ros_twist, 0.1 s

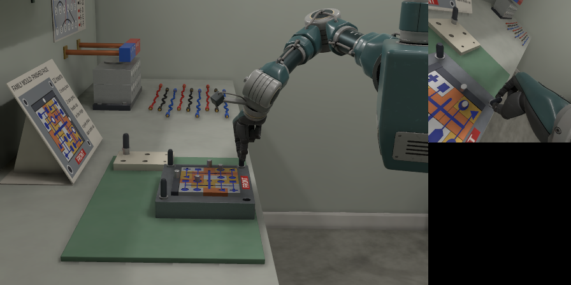R 426 -265 938, 1 -2 -100, 42 -91 2, 3, tips 15 32 124, 16 56 126, 6 45 63, -10 43 56, -22 42 51. Base. Camera 162 1100 1382, 23 -93 -29, -97 -25 2

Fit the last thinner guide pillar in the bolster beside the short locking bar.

twist: {linear: {x: 0.004, y: -0.001, z: -0.002}, angular: {x: 0.00, y: 0.00, z: 0.00}}
gripper: {position: 0.005}
thumb: {thumb_x: 0.000, thumb_y: -0.024, thumb_z: 0.004}
index: {index_x: 0.002, index_y: 0.022, index_z: 0.003}
middle: {middle_x: 0.000, middle_y: 0.000, middle_z: 0.000}
ring: {ring_x: 0.000, ring_y: 0.000, ring_z: 0.000}
little: {little_x: 0.000, little_y: 0.000, little_z: 0.000}
cmd_vel: {linear: {x: 0.000, y: 0.000}, angular: {z: 0.00}}
